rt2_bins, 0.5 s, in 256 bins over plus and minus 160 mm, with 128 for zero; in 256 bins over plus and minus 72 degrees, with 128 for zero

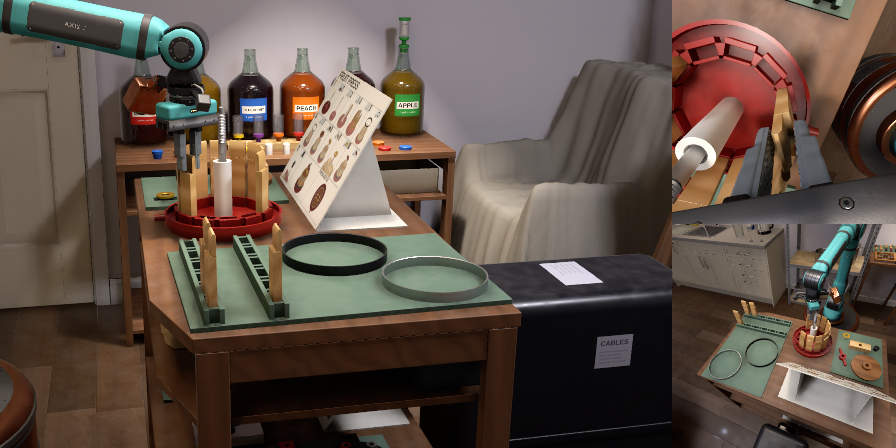R 602 -216 145, 0 1 -100, -94 -35 0, 20. Camera 155 -1996 594, 37 88 -30, 92 -39 1

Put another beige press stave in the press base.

0 128 127 158 127 130 125 209
